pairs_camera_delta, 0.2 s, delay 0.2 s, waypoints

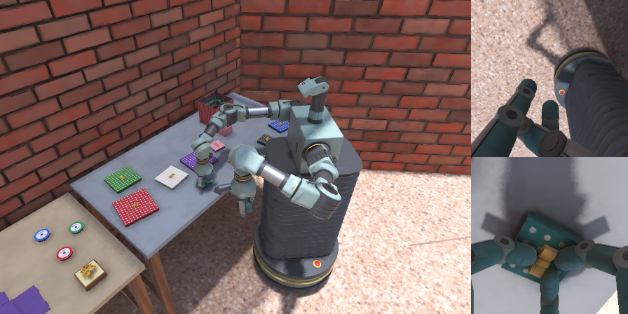R -155 135 1554, 1 77 64, 67 47 -57, 17, tips 0 -22 132, 12 7 132, -12 7 132. L 27 182 1106, 1 77 64, -76 -42 51, 32, tips 0 -34 130, 16 -14 157, -15 -7 155. Base. Camera 1936, -1 -77 -64

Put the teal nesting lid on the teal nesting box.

R: position x=-1 y=+3 z=+2 rotation rx=+0.0 ry=-0.6 rz=-0.5 grip=-5 thumb thumb_x=+0 thumb_y=-1 thumb_z=+0 index index_x=-4 index_y=-2 index_z=+1 middle middle_x=+5 middle_y=-2 middle_z=+1 | L: position x=-1 y=+0 z=+0 rotation rx=+0.0 ry=-0.2 rz=-0.3 grip=+1 thumb thumb_x=+0 thumb_y=+1 thumb_z=+1 index index_x=+0 index_y=+0 index_z=+0 middle middle_x=+0 middle_y=+0 middle_z=+0 | base forward=+0 left=+0 turn_left=+0.0
